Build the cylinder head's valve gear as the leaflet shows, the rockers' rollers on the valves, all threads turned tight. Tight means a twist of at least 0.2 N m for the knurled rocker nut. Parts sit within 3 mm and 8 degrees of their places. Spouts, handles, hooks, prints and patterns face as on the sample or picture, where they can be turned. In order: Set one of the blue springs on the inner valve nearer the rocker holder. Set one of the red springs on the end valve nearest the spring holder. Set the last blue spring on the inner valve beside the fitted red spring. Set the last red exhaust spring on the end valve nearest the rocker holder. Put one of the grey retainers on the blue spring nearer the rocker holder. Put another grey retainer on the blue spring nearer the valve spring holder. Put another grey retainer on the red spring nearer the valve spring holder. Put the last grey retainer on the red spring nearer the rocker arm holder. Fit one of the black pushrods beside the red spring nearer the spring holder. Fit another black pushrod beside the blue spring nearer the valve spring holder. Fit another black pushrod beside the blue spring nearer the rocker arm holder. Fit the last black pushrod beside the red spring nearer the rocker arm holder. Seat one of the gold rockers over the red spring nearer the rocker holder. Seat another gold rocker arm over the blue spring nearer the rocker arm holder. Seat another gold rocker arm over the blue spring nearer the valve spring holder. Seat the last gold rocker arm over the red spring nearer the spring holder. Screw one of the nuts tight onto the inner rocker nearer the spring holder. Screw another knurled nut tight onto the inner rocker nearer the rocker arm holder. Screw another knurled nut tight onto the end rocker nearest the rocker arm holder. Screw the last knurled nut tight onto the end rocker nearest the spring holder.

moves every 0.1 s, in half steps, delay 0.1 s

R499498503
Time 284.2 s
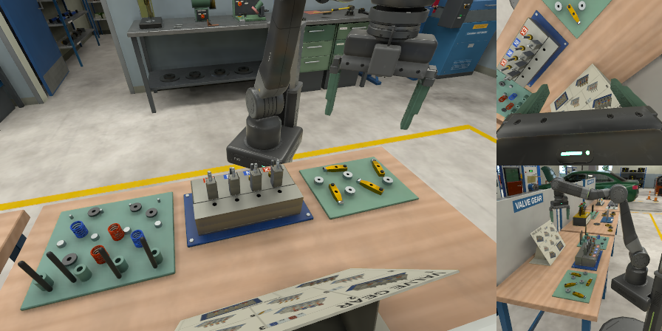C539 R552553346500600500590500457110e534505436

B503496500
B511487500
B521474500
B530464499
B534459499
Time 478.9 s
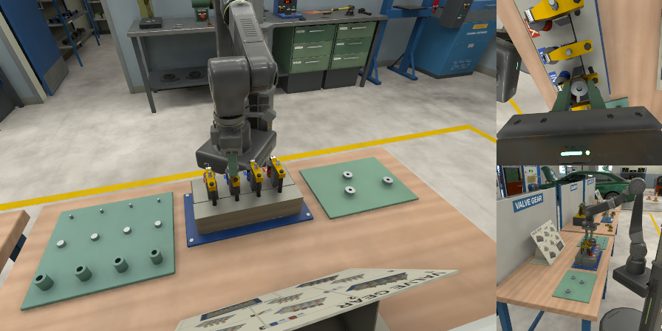C539 R492603372500600500495500400029e490497452

R499498503500622500500
R499498503500616500500
R499498503500586500500
R499498503500552500500
R499498503500524500500
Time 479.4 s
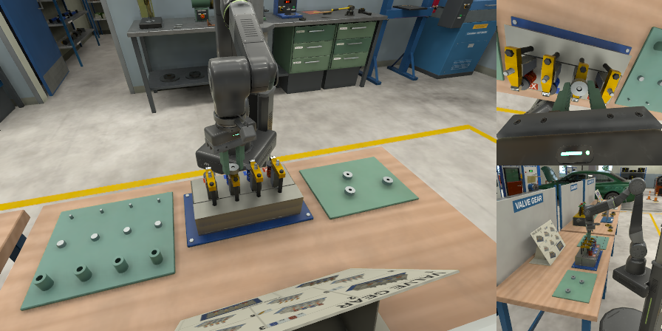C539 R492603372500600500412500452029e490497452

hold
hold
R499498503500500500510
R499498503500500500508
hold
hold
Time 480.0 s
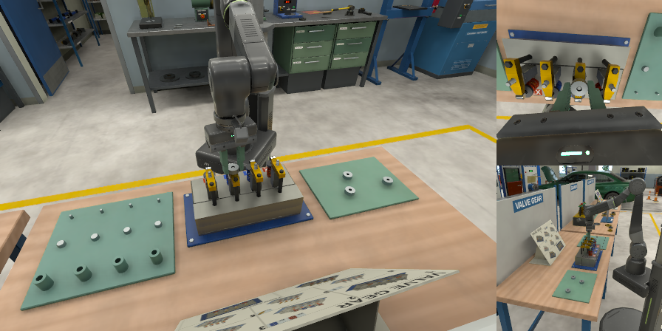C539 R492603372500600500408500461035e490497452

hold
R500500500
hold
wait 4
R498498501500450500500
R498498501500402500500
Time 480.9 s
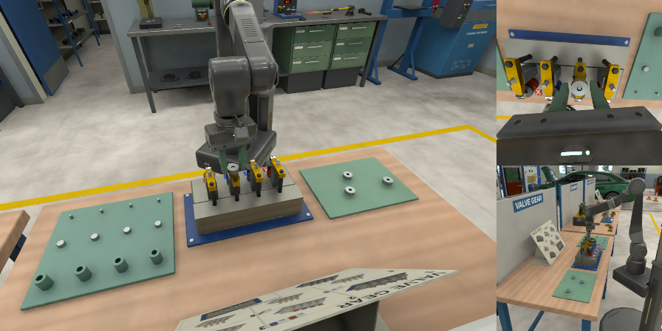C539 R492602372500600500409500458037e490497452

R498500501500382500500
R500500500500382500500
R500500500500382500500
R499500503500380500500
R499500503500380500500
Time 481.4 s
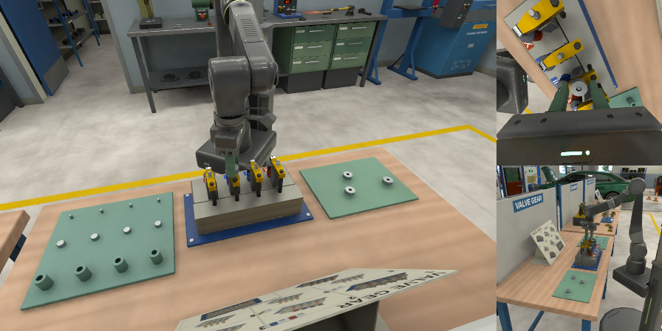C539 R492602372500600500483499401037e490497452

R498498501500380500500
R500498500500380500500
R501500502500382500500
R499500503500382500500
R498498501500380500500
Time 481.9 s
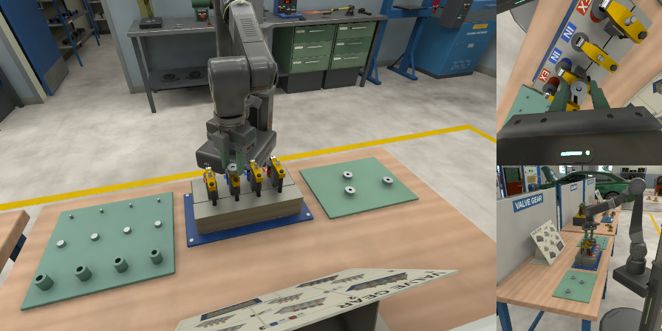C539 R492603372500600499587499450037e490497452

R498498501501380502500
R500500500501380502500
R501500502500380500500
R498500501500382500500
R498498501500382500500
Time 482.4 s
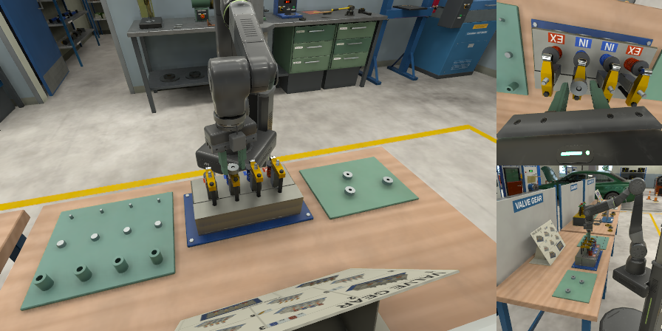C539 R492602372500600500583500555037e490497452

R498500501500380500500
R501500502500380500500
R499500503500382500500
R498498501500382500500
R498498501500380500500
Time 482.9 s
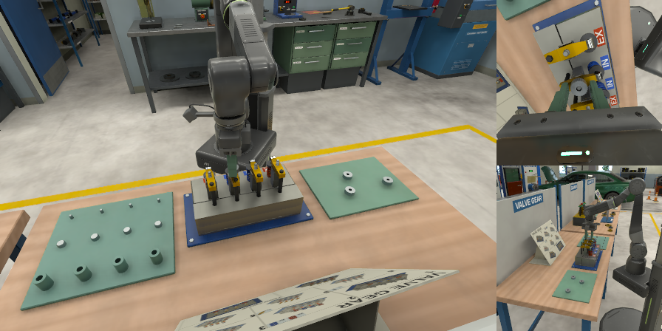C539 R492603372500600500489500599037e490497452

R500500500500380500500
R501500502500386500463
R500498500500416500500
R498498501500448500500
R498500501500476500500
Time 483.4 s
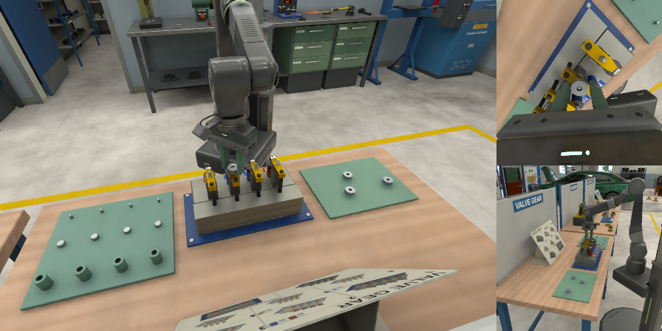C539 R492602372500600501413499550029e490497452

hold
hold
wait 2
R498500501500548500500
R498500501500598500500
R498500501500618500500
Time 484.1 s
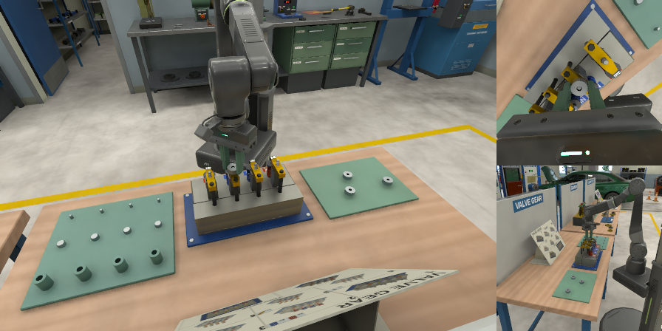C539 R492602372500600501417499556028e490497452

R498500501500620500500
R498500501498620501500
R498500501498620501500
R498500501500620500500
R498500501500472500500
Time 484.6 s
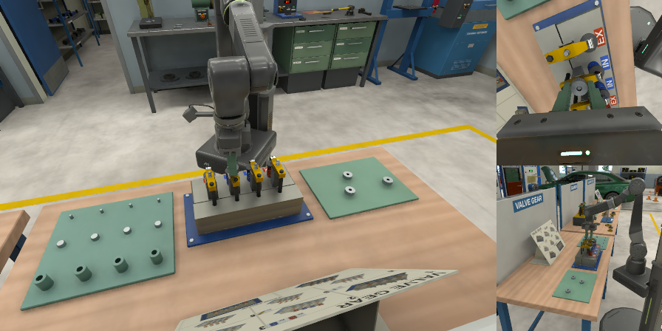C539 R492602372500600500510500600029e490497452

hold
hold
hold
hold
R501498502500504500500
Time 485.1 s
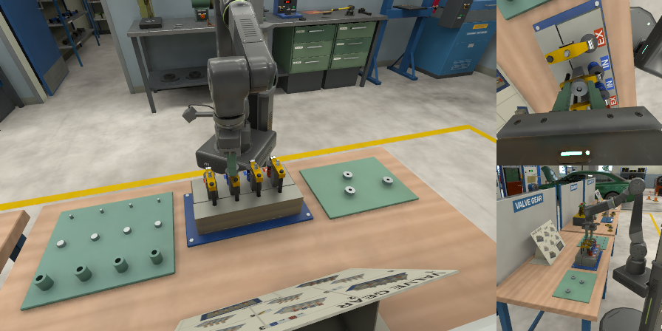C539 R492602372500600500499500600028e490497452

R501498502500514500500
R501498502500528500500
R501498502500536500500
R501498502500528500500
hold
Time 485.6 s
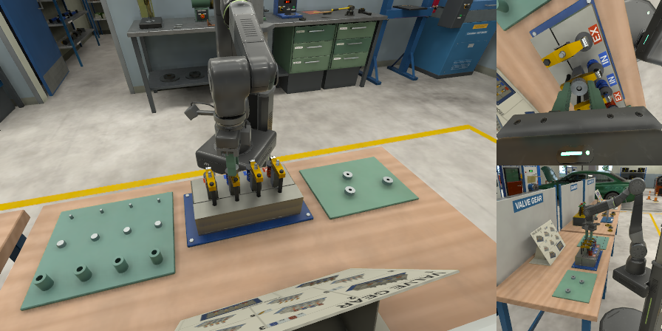C539 R492602372500600500514500599029e490497452

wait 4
R497498504
hold
hold
R497498504500504500510
hold
hold
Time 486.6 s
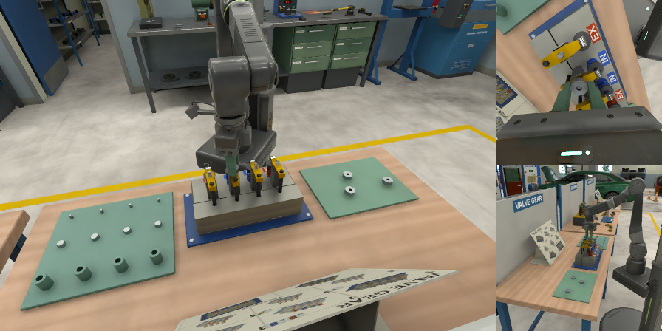C539 R492602372500600500517500599029e490497452

R499498503
R505486502
R512466503500498500500
R534458506500496500500
R568470512500494500503
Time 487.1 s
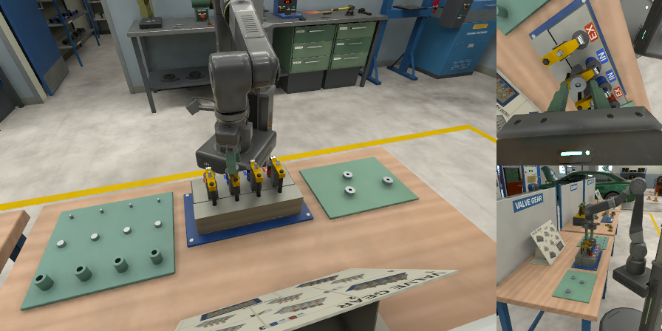C539 R493599373500600500518500598039e490496454

R599486518500490500500
R618496520499488498500
R625506521499486498500
R626514523500486500500
R621530523502488499500
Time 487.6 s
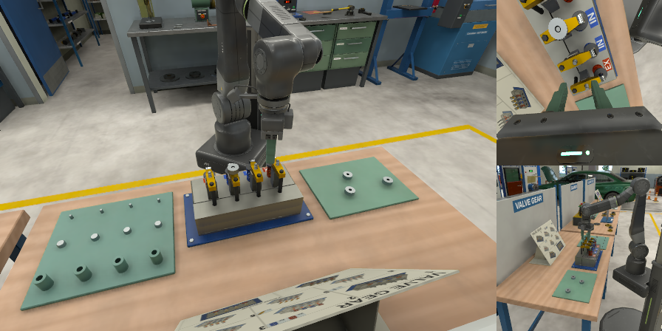C539 R519595377500600500508500600042e493496456

R613550520501490497500
R608566518499490498500
R606572519499488498500
R606572519501488497500
R606572519501490497500
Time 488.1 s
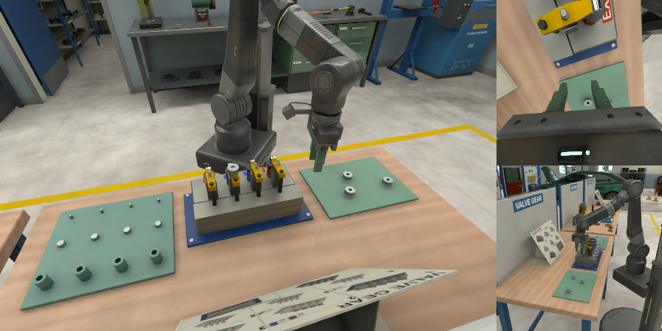C539 R550609382499600500498500600042e508500447

R603570518499490498500
R599568518499490498500
R579562514499490498500
R553552508
R527534505
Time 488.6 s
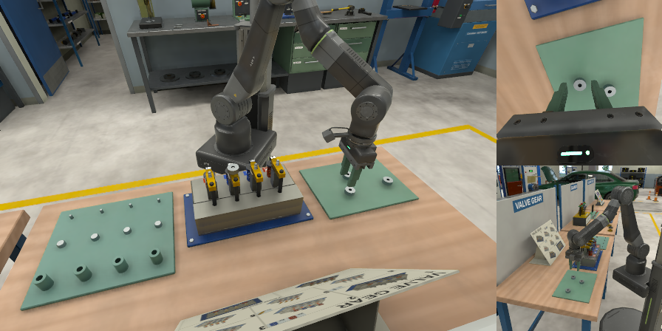C539 R576627387500600500489500599042e529509439

hold
R500502500502498499500
hold
R498500501500500500500
hold
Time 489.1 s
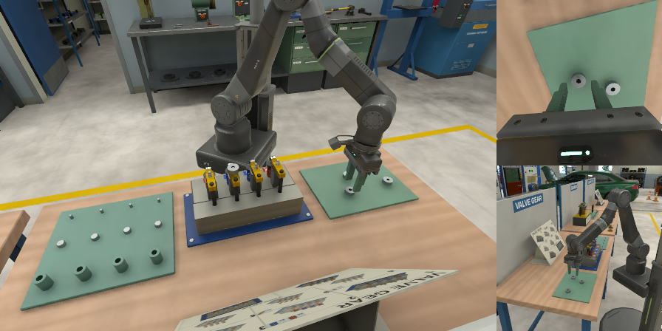C539 R580631387500600500487500599042e533511438

hold
R497516499
R497532499
R497536499
R498526501
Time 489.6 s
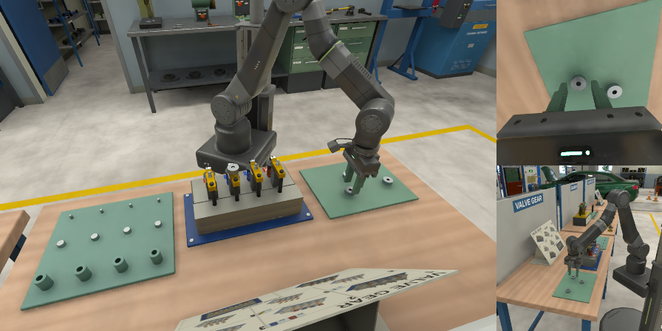C539 R580635387500600500487500599042e534512437

R498512501
hold
R498500501
R498500501500500500484
hold
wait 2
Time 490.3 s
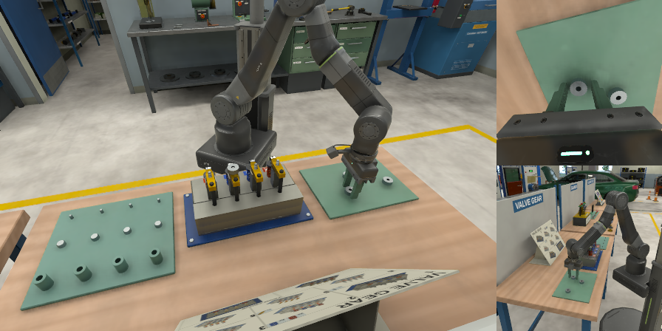C539 R580639387500600500487500599042e536514435

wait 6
R497500499
hold
hold
R499500498
hold
R497496499
R488474499499494498500
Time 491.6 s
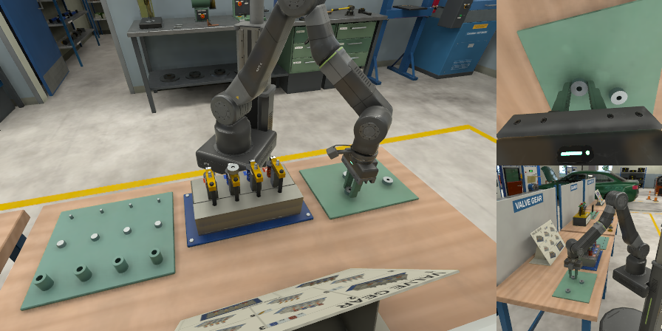C539 R580639387500600500487500599029e536514435

R474448497500486500500
R444428493500470500500
R417422488500456500500
R403420486500448500500
R401422487500444500500
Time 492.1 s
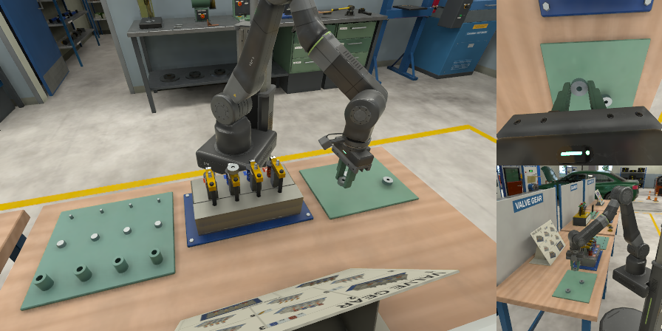C539 R569625385501600500467500594029e524506440

R401422487500444500500
R400420485501444502500
R400420485499444503500
R399426483498444501500
R393442484500442500500
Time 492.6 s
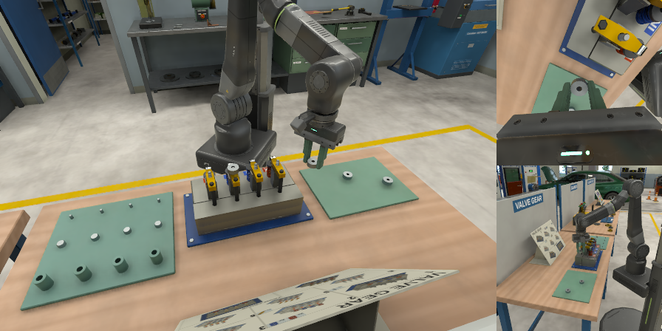C539 R543604381501600500425500566029e503498450

R389460484501438502500
R389480484499436503500
R393496484499440503500
R414508487501452502500
R442512490500468500500
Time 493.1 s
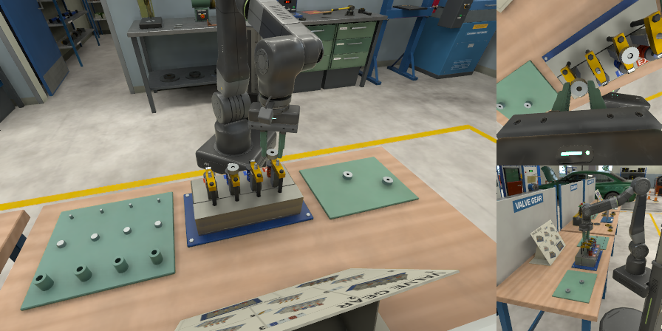C539 R514595377500600500401500516029e492496457

R471510496500484500500
hold
R498500501
hold
R498500501500498500500
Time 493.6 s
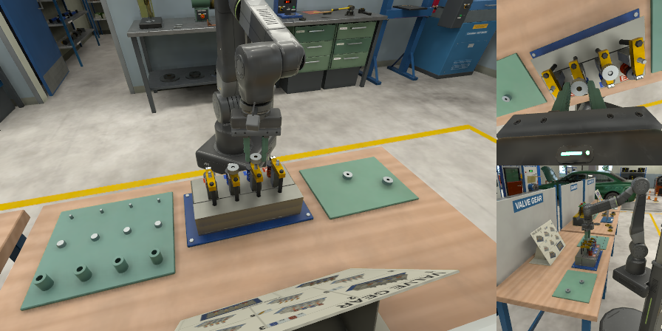C539 R507597376500600501400500501029e491496457

R500502500500494500500
R500506500500488500500
R498506501500482500500
R498506501500478500500
R498506501498476501500
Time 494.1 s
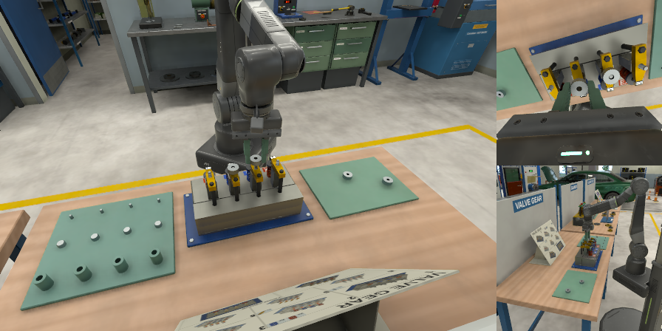C539 R506599376500600501400500490029e491496456

R501508502498476501500
R499510503500484500500
R498510501
R498506501
hold
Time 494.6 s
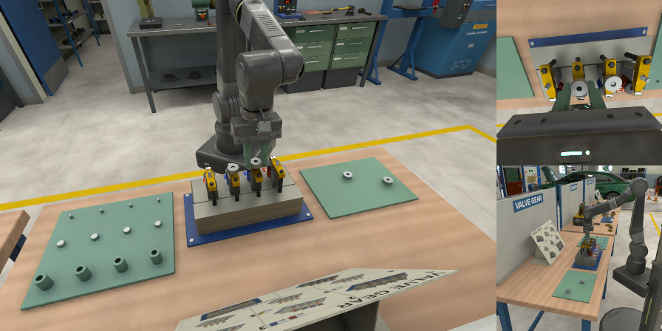C539 R507601376500600500403500476029e492496455

hold
R498500501500550500500
R498498501500600500500
R498498501500620500500
R498498501500620500500
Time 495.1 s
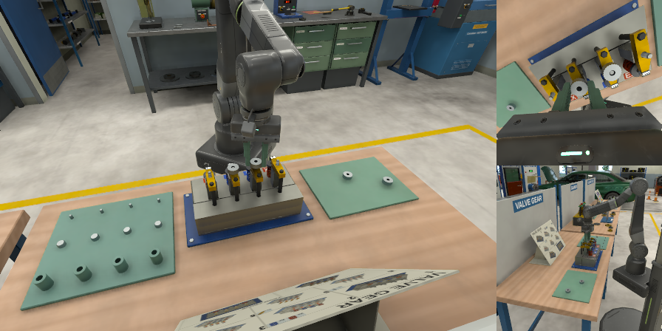C539 R507601376500600500403500523029e492497455

R498498501500622500500
R498498501500622500500
R498498501500622500500
R498498501500622500500
R497498499500620500500
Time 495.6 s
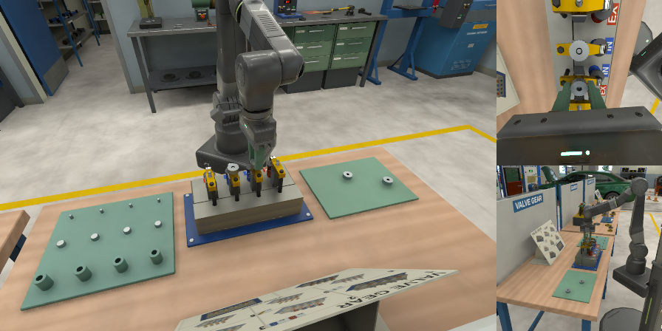C539 R507601376500600500478500598029e492496455

R497498499500620500500
R497498499500622500500
R497498499500622500500
R497498499500622500500
R497498499500622500500
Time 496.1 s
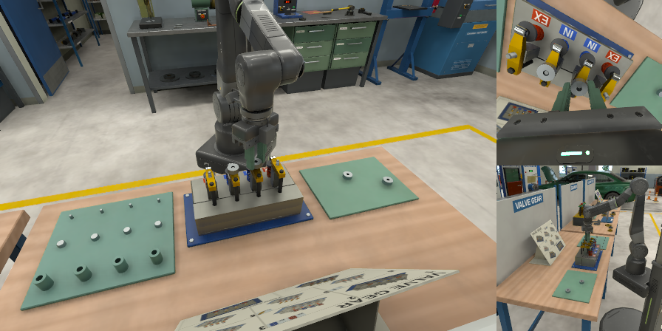C539 R507601376500600500578500562029e492496455

R497498499500622500500
R497498499500620500500
R497498499500620500500
R497498499500622500500
R497498499500622500500
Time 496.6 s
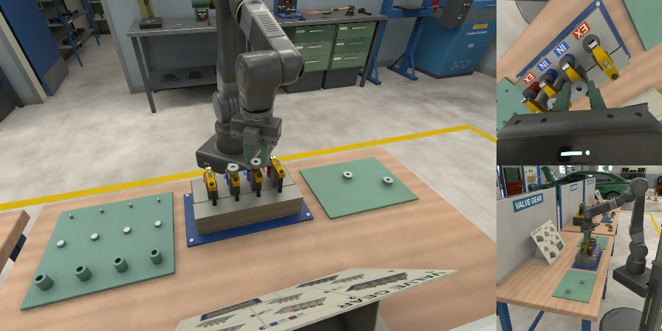C539 R507601376500600500590500457029e492496455

R497498499500622500500
R497498499500622500500
R497498499500622500500
R498498501500622500500
R498498501500622500500
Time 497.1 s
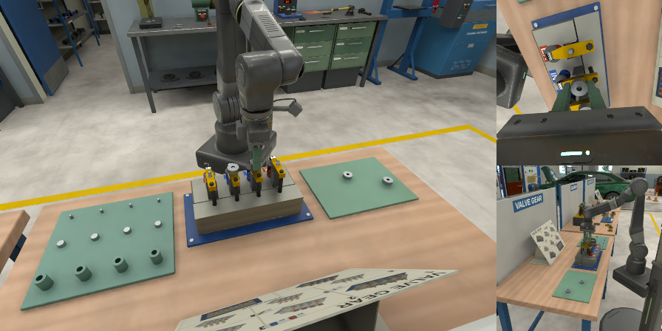C539 R507601376500600500499500400029e492497455

R498498501500620500500
R498500501500614500510
R498500501500586500508
R498500501500552500500
R498500501500524500500
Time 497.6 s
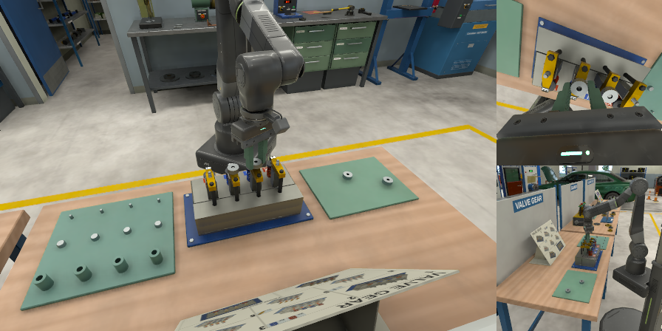C539 R507601376500600500419500442029e492496455

R498500501500508500500
hold
hold
hold
R498498501
hold
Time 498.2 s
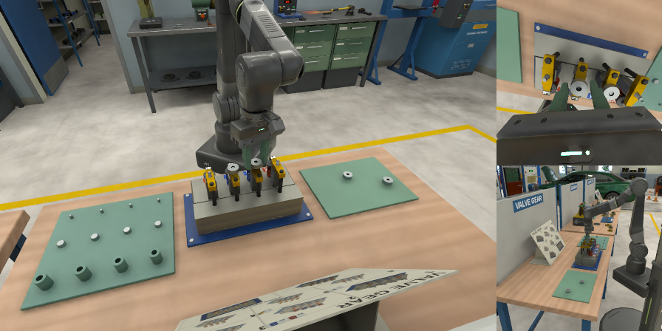C539 R506601376500600500415500447037e492497455

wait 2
R500500500500450500500
R500500500500400500500
R500500500500380500500
R498498501500380500500
R498498501500380500500
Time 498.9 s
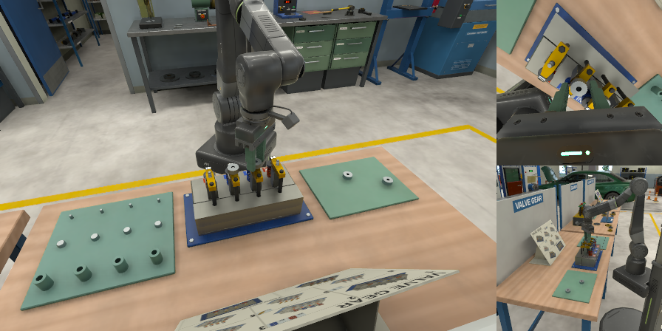C539 R507601376500600500458500409037e492497455

R498500501500380500500
R499500503500378500500
R499500503500378500500
R500498500500380500500
R500498500500380500500
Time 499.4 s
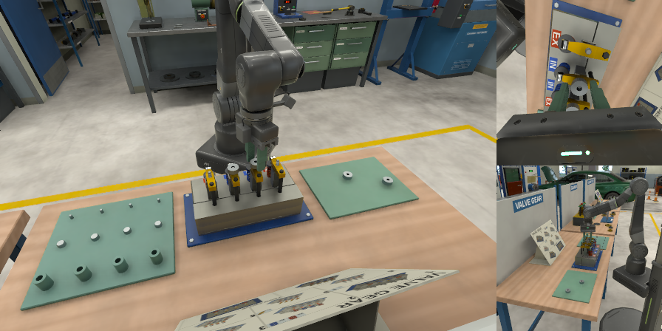C539 R507601376500600500563500422037e492496455

R498500501500378500500
R498500501500378500500
R498500501500380500500
R500498500500380500500
R500498500500378500500
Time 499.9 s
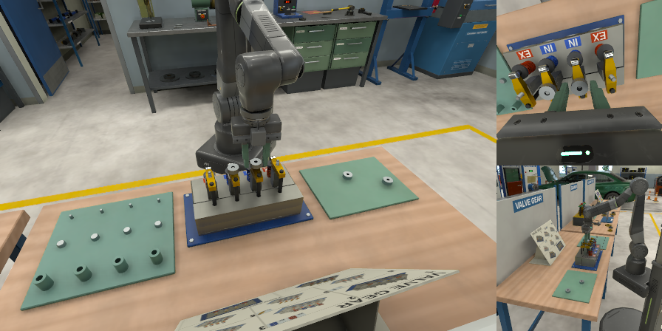C539 R507601376500600500597500523037e492496455

R498500501500378500500
R499500503500380500500
R499500503500380500500
R498498501500378500500
R498500501500378500500
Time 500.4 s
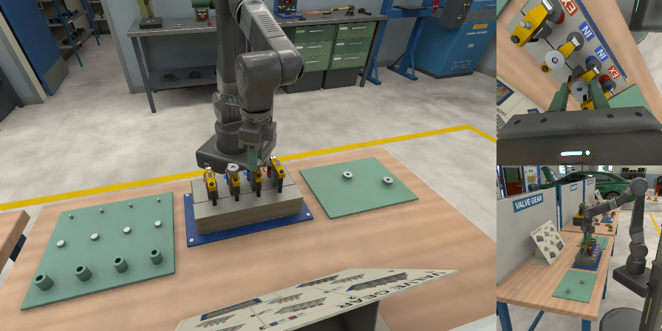C539 R507601376501600500522500597037e492497455

R498500501500380500500
R499500503500380500500
R498498501500378500500
R498498501500378500500
R500500500500380500500
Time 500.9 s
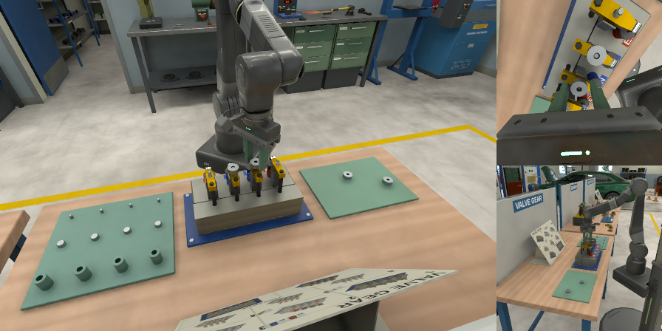C539 R507601376500600501422500562037e492497454

R501500502499386498488
R499500503499414498500
R498498501500448500500
R498498501500476500500
hold
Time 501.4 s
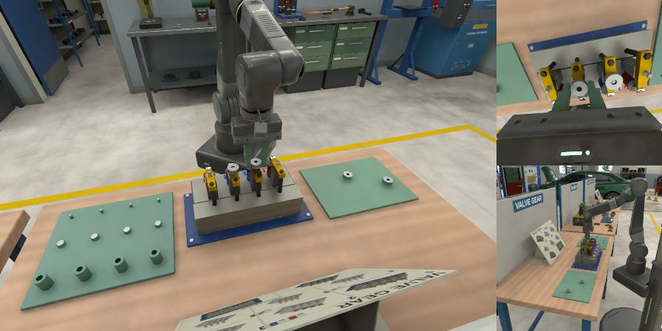C539 R507601376500600501402500481029e492497454

R498498501500500500496
hold
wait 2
R498500501500550500500
R498500501500600500500
R498500501500618500500
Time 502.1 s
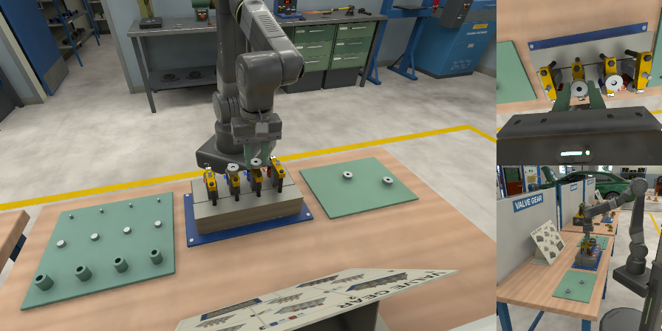C539 R507601376500600501400500492029e492497454

R498500501500620500500
R498500501500622500500
R498500501500622500500
R498500501500620500500
R498500501500620500500
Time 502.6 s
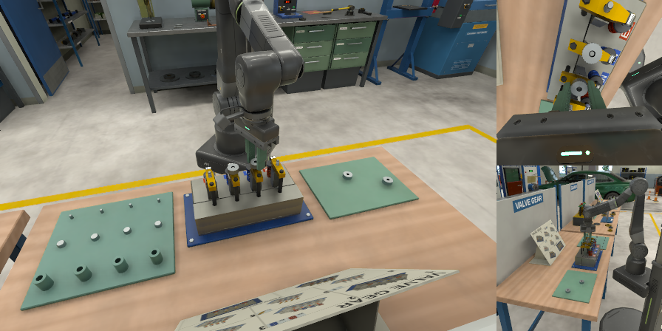C539 R507601376501600500448500586029e492497455

R498500501500622500500
R500500500500622500500
R500500500500622500500
R500500500500620500500
R498500501500620500500
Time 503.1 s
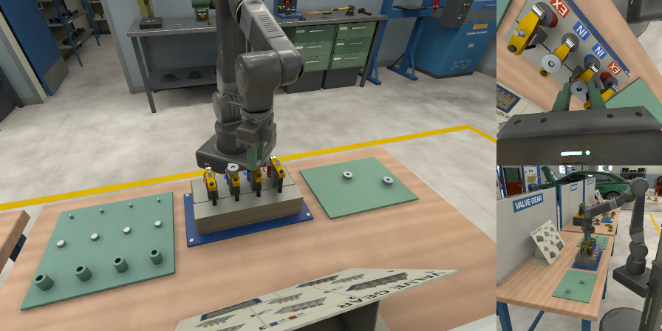C539 R507601376500600500555500584029e492496455

R497500499500622500500
R497500499500622500500
R497500499500622500500
R497500499500620500500
R497500499500620500500
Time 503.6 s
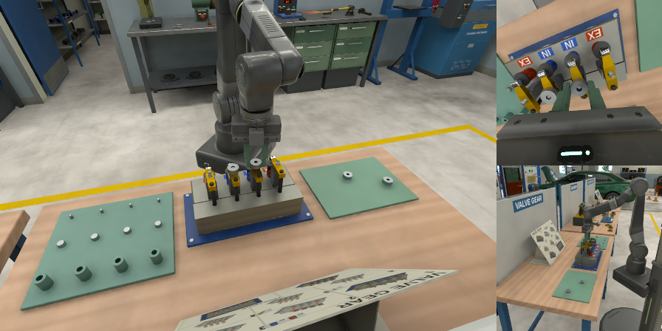C539 R507602376500600500599500488029e492496455

R497500499500622500500
R497500499500622500500
R497500499500622500500
R497500499500622500500
R497500499500620500500
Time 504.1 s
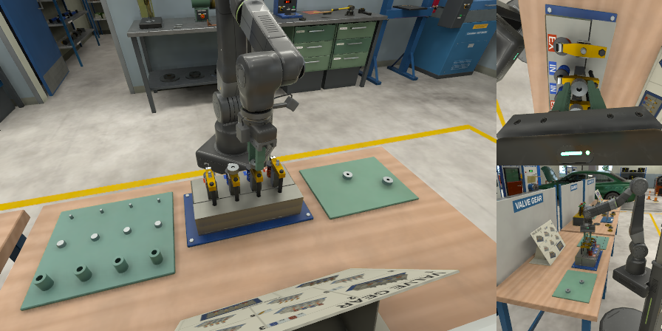C539 R507602376500600500532500405029e492497455

R498500501500620500500
R498500501500622500500
R498500501500616500510
R498500501500586500508
R498500501500552500500
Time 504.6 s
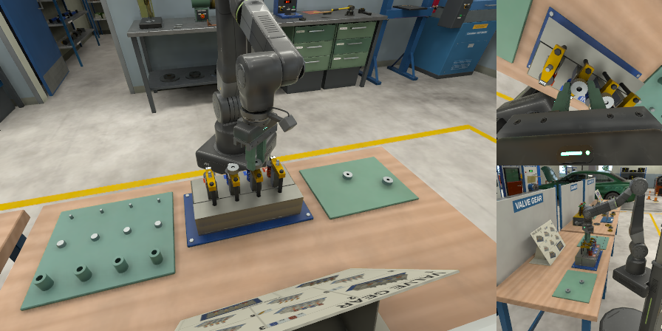C539 R507602376500600500430500429029e492497454

R498500501500524500500
R498498501
hold
hold
hold
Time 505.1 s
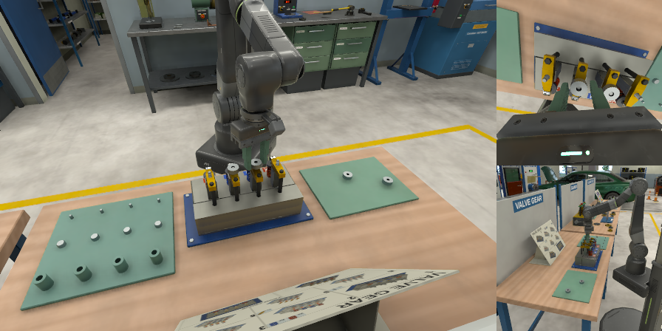C539 R507602376500600500415500447037e492497454

hold
R498500501500450500500
R498500501500400500500
R500500500500382500500
R501500502500380500500
R499500503500378500500
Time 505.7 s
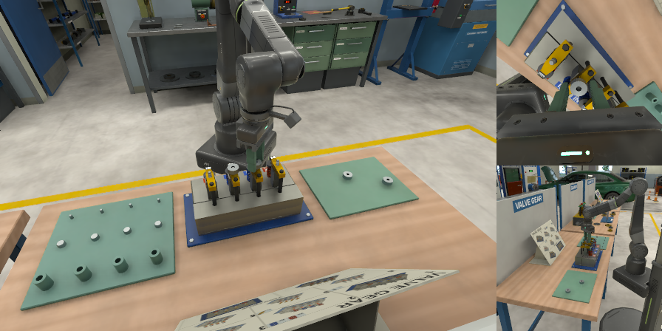C539 R507602376500600500467500405037e492497454

R498500501500378500500
R498498501500380500500
R500498500500380500500
R500498500500378500500
R498500501500378500500
